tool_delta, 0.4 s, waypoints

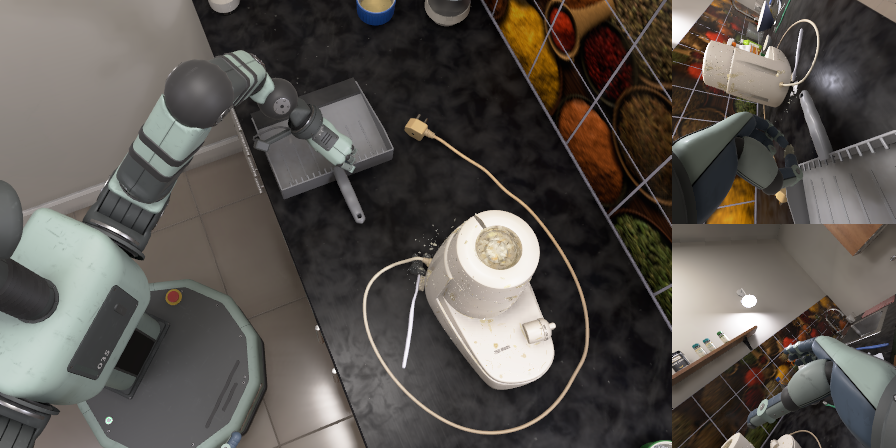R -116 865 -14, 75 -17 64, 61 -17 -77, 81, tips 13 -10 103, 18 89 104, 3 90 105, -11 90 102. L -11 1150 548, 25 95 20, -75 6 66, 6, tips 15 -25 90, 16 -50 92, 5 -37 58, -8 -35 51. Camera 1251, -2 94 34, 100 2 0

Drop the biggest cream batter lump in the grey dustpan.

R500500501500500500500 L471580554500493500497t500499499i500502499m500500500r500501501
